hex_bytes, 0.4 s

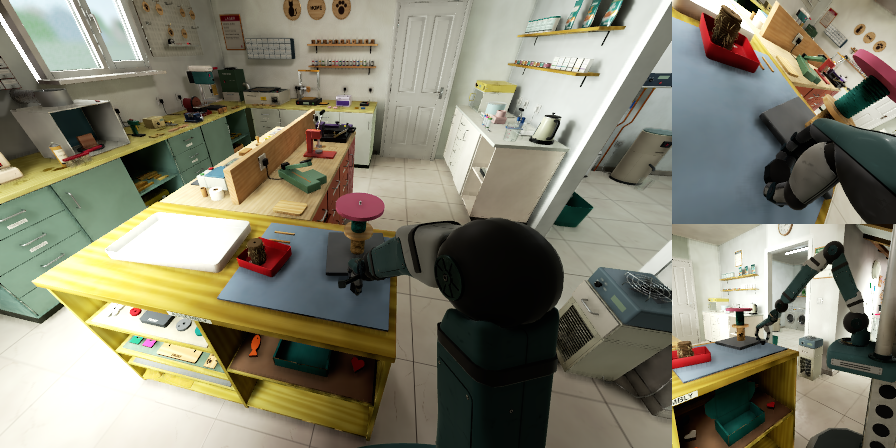R 63 624 522, 0 100 0, -19 0 98, 32, tips 15 22 124, 21 69 125, 4 70 125. Base. Head 0 36. Camera 1537, 0 59 81, 100 0 0

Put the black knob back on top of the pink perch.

7BC8E347D8007FF81DD0D800800800800800800800800800800800800800800
